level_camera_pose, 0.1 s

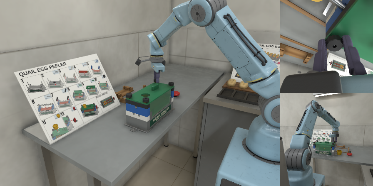R 81 323 985, 0 100 1, 18 1 -98, 25. Base. Camera 474, 0 38 93, 100 0 0
R520581496500600501518501402025 B500500500

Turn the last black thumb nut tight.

R522581496500600501469501405000
